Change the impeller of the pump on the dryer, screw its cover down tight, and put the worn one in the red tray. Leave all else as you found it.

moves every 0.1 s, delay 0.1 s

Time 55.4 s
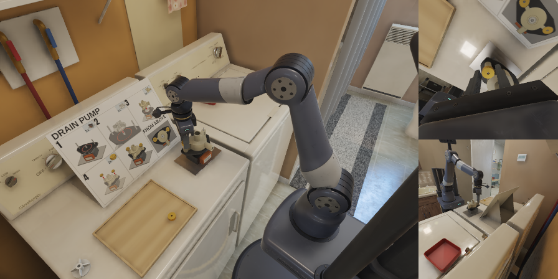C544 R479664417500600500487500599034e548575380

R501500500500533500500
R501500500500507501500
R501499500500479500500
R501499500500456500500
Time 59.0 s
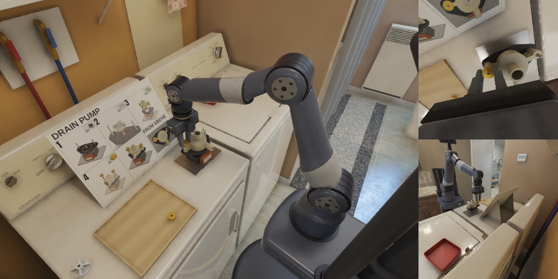C544 R479664417500600500566500575025e549575380

R501499500500524500500
R502500500500544500500
R501500500500554500500
R501499500500555500500
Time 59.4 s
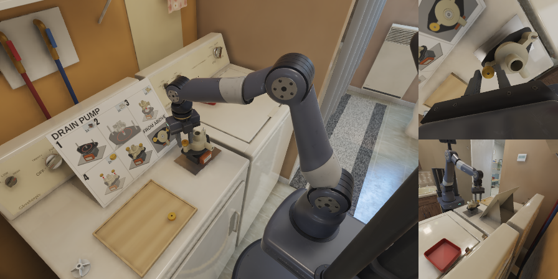C544 R479664417500600500596500528034e548575380

R501499500500555501500
R501499500500556501500
R501499500499555500500
R501500500499555500500
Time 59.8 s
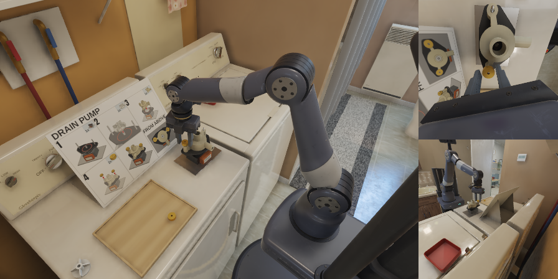C544 R479664417500600500590500457034e549575380

R501500500500554501500
R502499499500556501500
R502499499500555500500
R501499500499555500500
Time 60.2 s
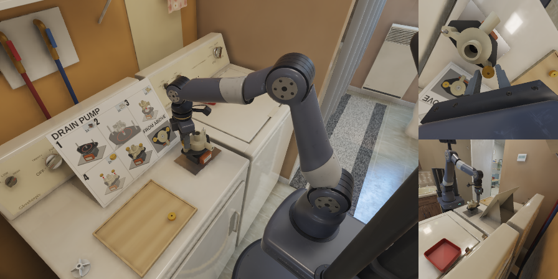C544 R479664417500600500519500402034e549575380

R501499500499554500500
R501499500500555500500
R501500500500555501500
R501500500500556501500
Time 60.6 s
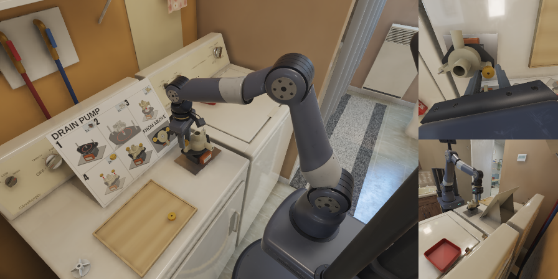C544 R479664417500600500442500419034e548575380

R501499500500556500500
R501499500500555500500
R501499500500555501500
R501499500500556501500
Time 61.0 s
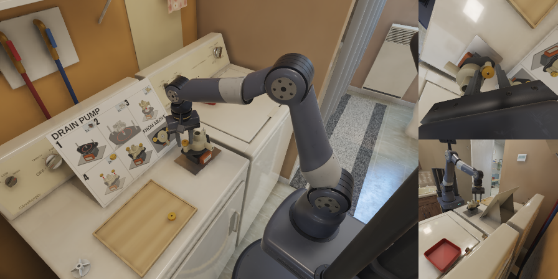C544 R479664417500600500401500489034e548575380

R501499500499555501500
R501499500499555501500
R501499500500556500500
R501500500500556500500
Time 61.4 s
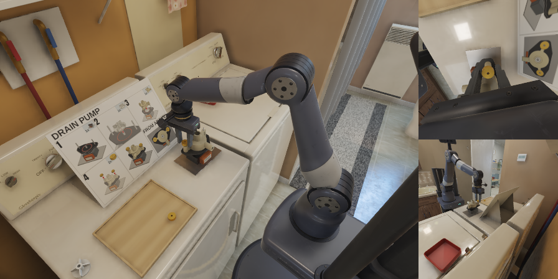C544 R479664417500600500418500557034e549575381

R501500500500556500500
R501499500500555501500
R501499500500555501500
R501499500500552500487
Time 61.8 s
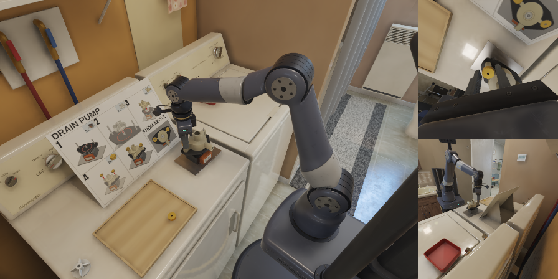C544 R479664417500600500498500600034e548575380

R502499500500532500500
R501499500500508500500
R501499500500479500500
R501499500500456500500
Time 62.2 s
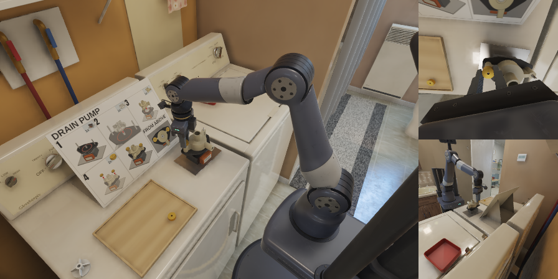C544 R479664417500600500512500599025e548575381

R501499500500447500500
R501499500500445500500
R501499500500444500500
R501499501500445500500
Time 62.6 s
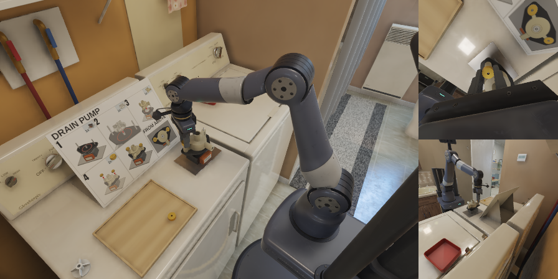C544 R479664417500600500436500577025e548575381

R501499501501444500500
R501499501501444500500
R501499501501444500500
R501499501500444500500
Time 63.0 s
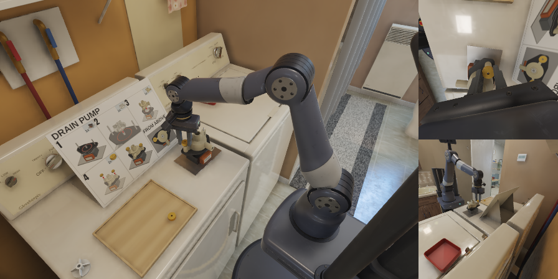C544 R479664417500600500400500504025e549575380

R501499501500445500500
R501498501501445500500
R501498501501445500500
R501498501501445500500
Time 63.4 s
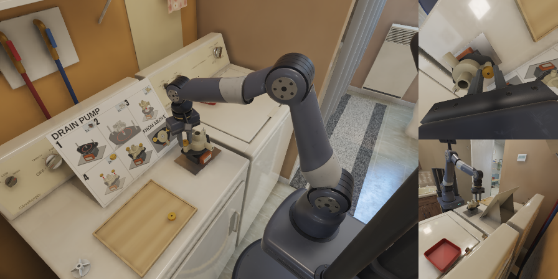C544 R479664417500600500430500429025e549575381

R500498501501445500500
R500498501501445500500
R500498500501444500500
R500498500501445500500
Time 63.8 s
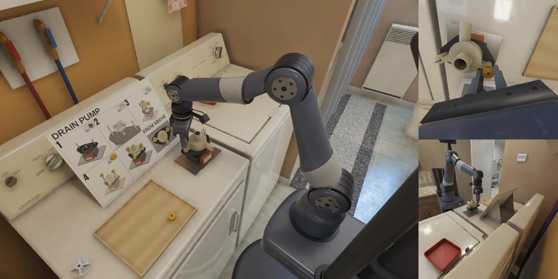C544 R479664417500600500505500400025e549575381

R500498500501444500500
R500498500501444500500
R500498500501445500500
R500498500500445500500
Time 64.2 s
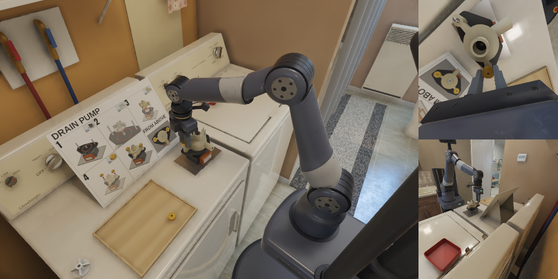C544 R479664417501600500571500429025e548575381

R501498500500445500500
R501498500500444500500
R501498500500444500500
R501497500500444500500
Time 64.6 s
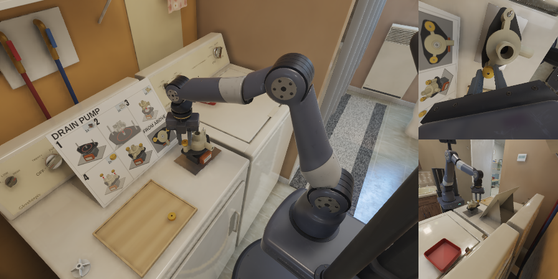C544 R479664417501600500599499514025e548575381

R501497500501444500500
R501497500501448500500
R501497500500468500500
R501497500500488500500
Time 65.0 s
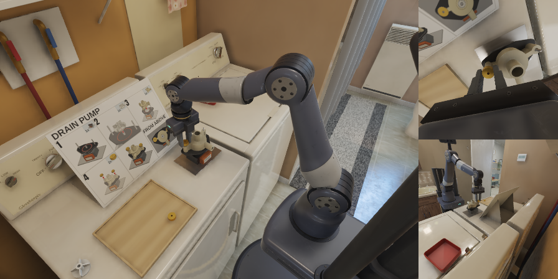C544 R479664417500600500569500573025e548575380

hold
hold
R501499500
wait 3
R501498500500501500515
R501498500500505500509
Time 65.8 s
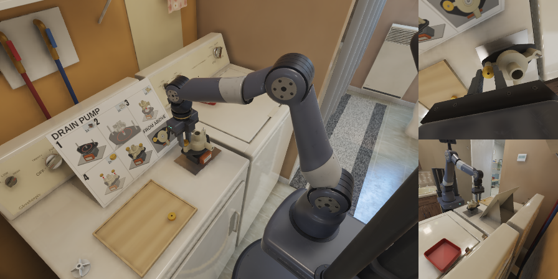C544 R479664417500600500566500575025e548575380

R502499500500523500500
R502500500500542501500
R501500500500550501500
R501499500500552500500
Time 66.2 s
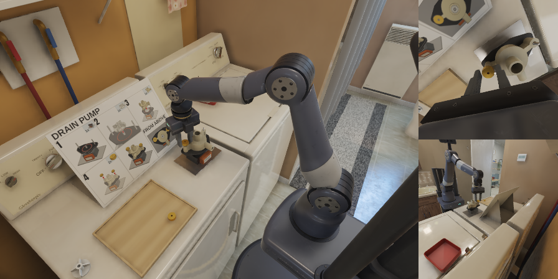C544 R479664417500600500591500541034e549575380

R501499500499552500500
R501500500500552501500
R501500500500552500500
R501499499499552500500
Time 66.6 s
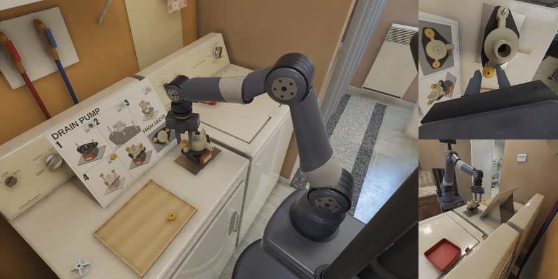C544 R479664417500600500594500465034e548575380

R501500500500552501500
R502500500500553501500
R501499500499552500500
R501499500499551500500
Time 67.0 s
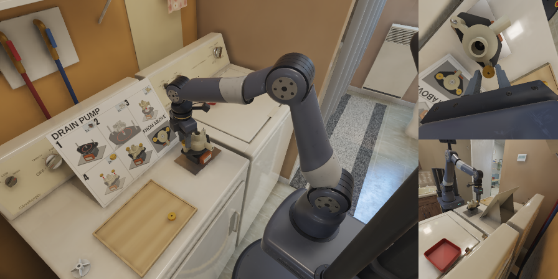C544 R479664417500600500550500413034e549575380

R501500500500551500500
R501500500500548500487
R501500500500530500500
R501499500500507500500
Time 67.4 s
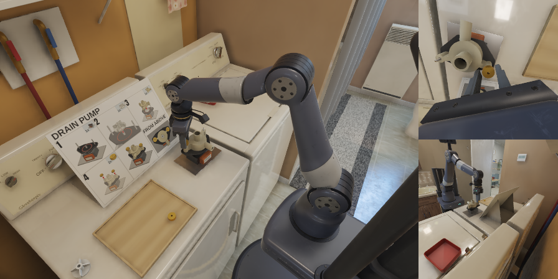C544 R479664417500600500477500403034e548575381

R501498500500479500500
R501497500500456500500
R501497500500447500500
R501496500500445500500
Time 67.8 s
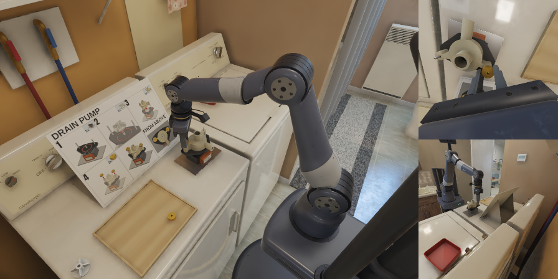C544 R479664417501600500501500400025e548575381

R501496501500446500500
R501496501501448501500
R501496501501449501500
R501496501501448500500
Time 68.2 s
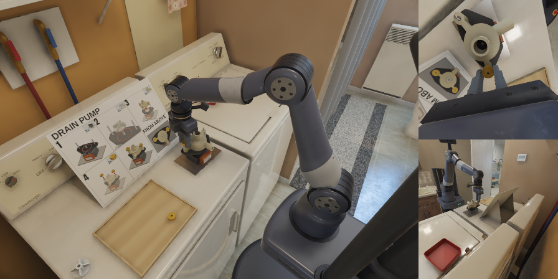C544 R479664417500600500578500438025e549575380

R501496501501448500500
R501496501501448500500
R501496501500448500500
R501497501500448500500
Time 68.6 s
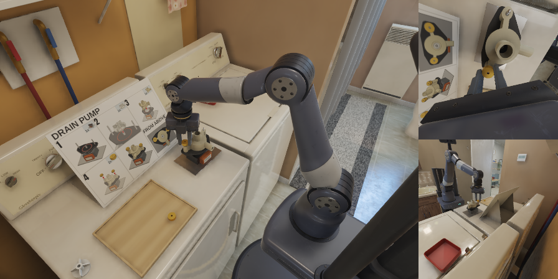C544 R479664417501600500600499501025e548575380

R501498500500449500500
R501500500500452500500
R501500500500470500500
hold
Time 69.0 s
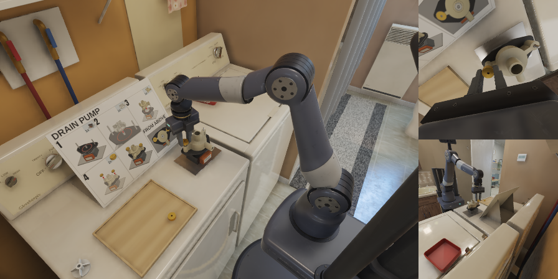C544 R479663417501600500568500573025e548575380

hold
hold
R501492500
R501485500
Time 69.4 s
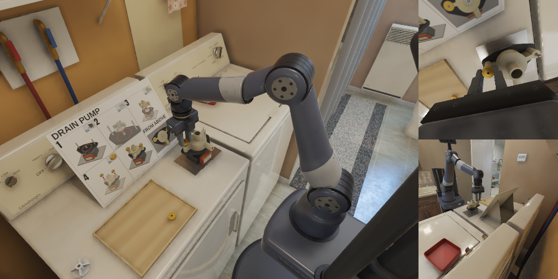C544 R479662417501600500566500575025e549575380

R501481499500502501500
R500481496500505500500
R498482486500509500500
R495485475500514500500
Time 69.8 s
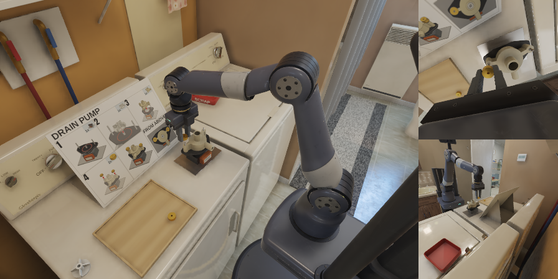C544 R478654414500600500571500570025e551573378

R492493464500522500500
R490501458500529500500
R490505456500533500500
R491507458499535501500
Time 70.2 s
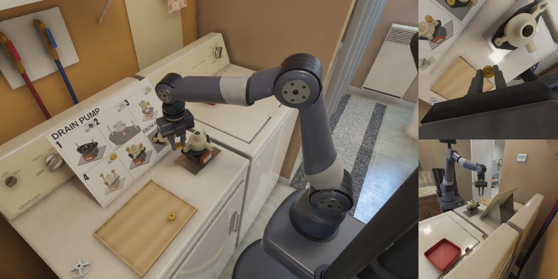C544 R474654397501600501593499537025e551572372

R491510461499537501500
R491511463499537501500
R492512464499537500500
R493513465499537500500
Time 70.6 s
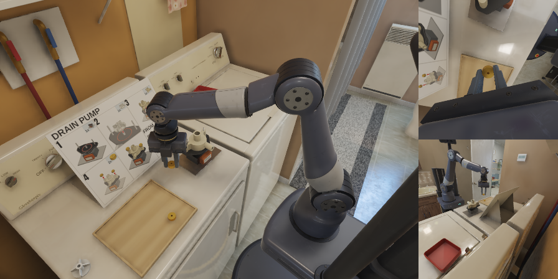C544 R470658383500600500599500489025e549572368

R492514465500538500500
R492514466500538500500
R492515466499538501500
R492518465499538501500
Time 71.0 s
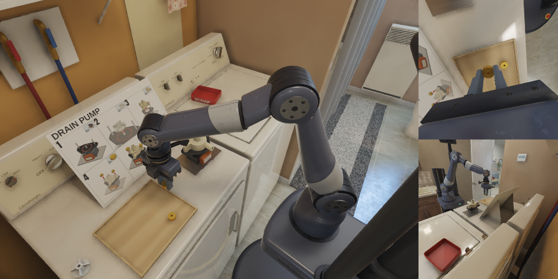C544 R466665368501600501578500437025e545574362

R492521463499537501500
R492524461499537500500
R493528464499532500500
R493530470500527500500
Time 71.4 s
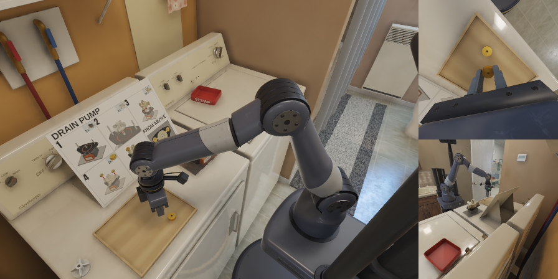C544 R462677349501600500529500404025e537579355

R496526482500518501500
R499520492499510501500
R501511499
hold
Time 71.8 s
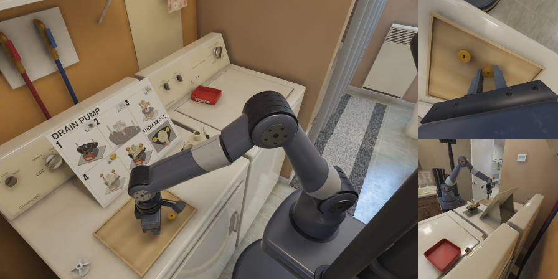C544 R461686344500600500511500401025e532582352

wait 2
R501500500
R501502500
R501504500
R501505500
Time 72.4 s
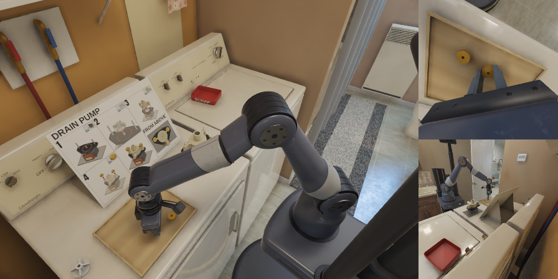C544 R461687344500600500511500401025e532583352

R501505500
R501505500
R501499500
hold
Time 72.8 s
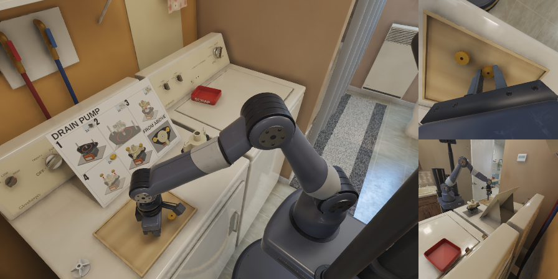C544 R461688344500600500511500401025e531583352

hold
R501499501
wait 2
R501499500500500500515
R501499500500500500511
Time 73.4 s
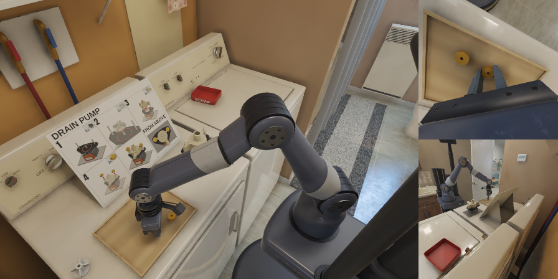C544 R461688344500600500511500401025e531583352

hold
hold
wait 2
R501491501
R502481502500501500514
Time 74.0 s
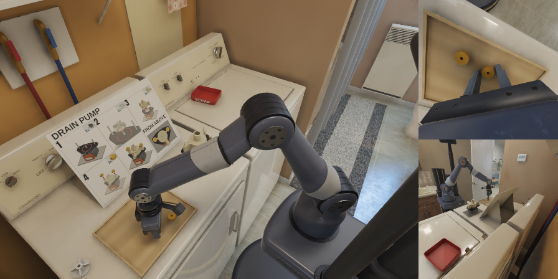C544 R461687344500600500511500401036e532583352

R503473505500508502500
R505470511499516503500
R511467522497529505500
R516468533495541507500
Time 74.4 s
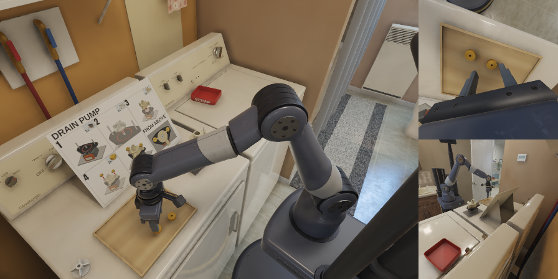C544 R462676348497600499493499400050e537579354

R518471537494547508500
R517476536493548508500
R516480536491548508500
R515483535490548508500
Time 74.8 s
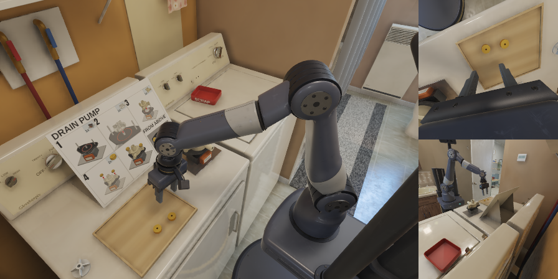C544 R469664363483598496431485429050e553570360

R515484534489549508500
R516484534488549508500
R515486534486547509500
R515487535485548509500
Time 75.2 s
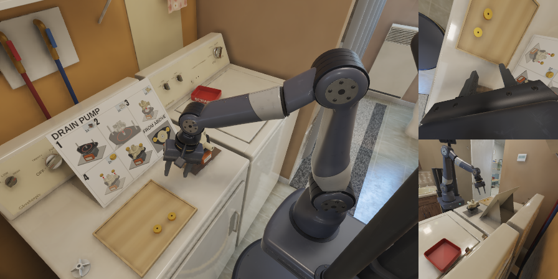C544 R476657380466594497406466506050e569564364

R516488535484547509500
R516488535484546510500
R517488537483547511500
R517489539482547511500
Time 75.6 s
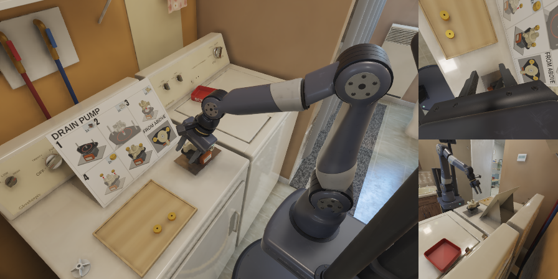C544 R482652395452588503441465573050e579562363

R518491542480547512500
R520493545480546513500
R521497545483542513500
R520501541485536512500
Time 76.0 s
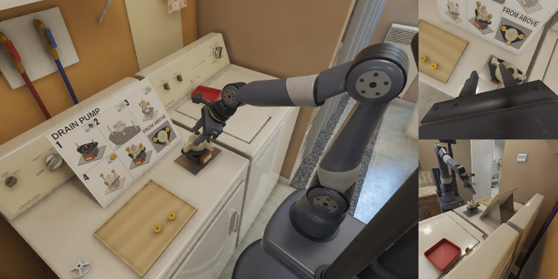C544 R489649412443581513499484599050e584562362

R515507531489526509500
R509511518494515505500
R503508507498507502500
R501503502
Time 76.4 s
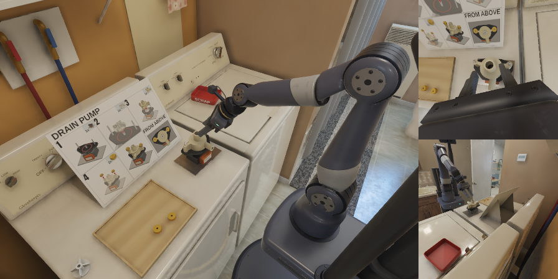C544 R495652423440577521533500594050e584562364

R501501500500500500500
hold
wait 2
R500499500
hold
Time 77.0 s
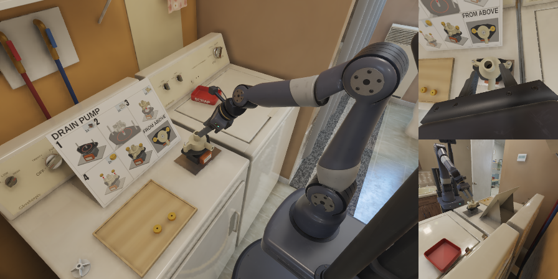C544 R495653423440577522534500594050e584562364

hold
hold
hold
hold
hold
R500500500
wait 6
R496509502500500500492
R491517504
R489520504
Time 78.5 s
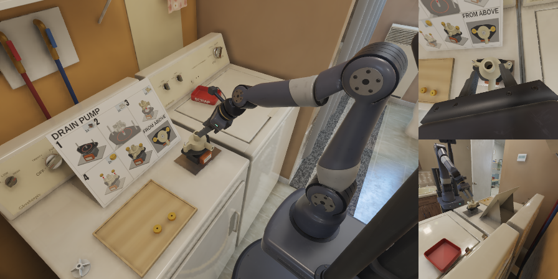C544 R494654423440577522534500594045e582562365

R490517504
R492514503
R494512503
R497507502
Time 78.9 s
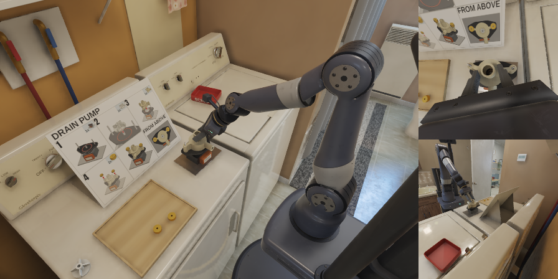C544 R489663425440577522534500594042e574564372

hold
hold
R501499500500500500460
R501499500500500500460
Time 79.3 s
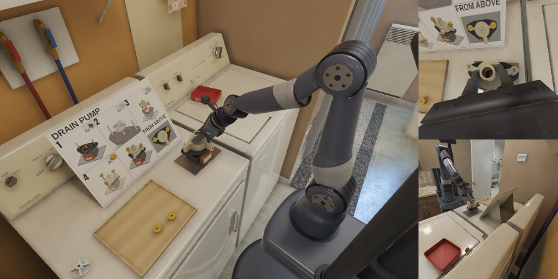C544 R488664425440577522534500594041e573564372

R501499500500500500460
hold
hold
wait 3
R500492500
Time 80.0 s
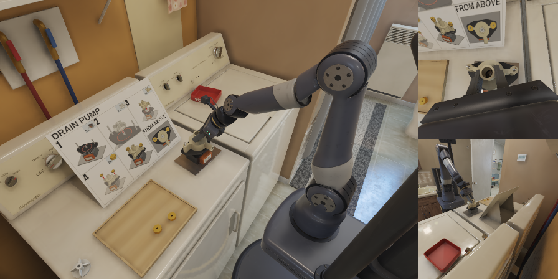C544 R488664425440577522534500594028e574564372

R500484500
R501479500
R501478500
R501476500
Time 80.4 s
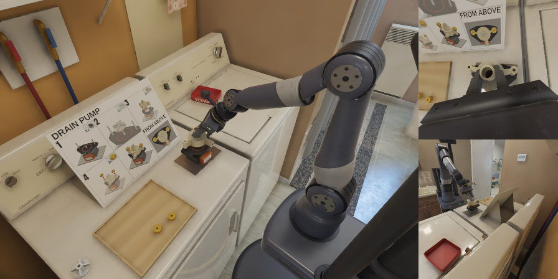C544 R488656425440577522534500594028e577563369

R500476498500499501500
R496476493500497500500
R490477486500494500500
R482484473500490500500
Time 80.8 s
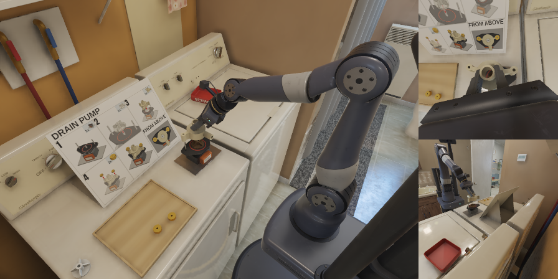C544 R486646422439577519530500596028e581562365

R475493461500486500500
R470503453500483500500
R467511449499482500500
R467517449499481501500
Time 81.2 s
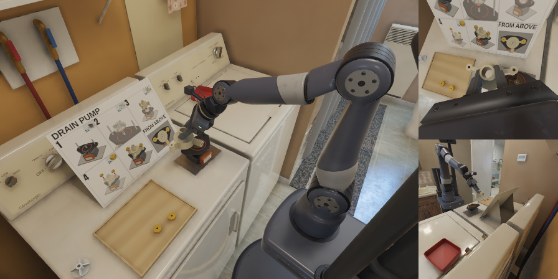C544 R476646406437578507510499600028e579562365

R468521450500481501500
R468525450500481500500
R469527451499482500500
R471531453499484501500
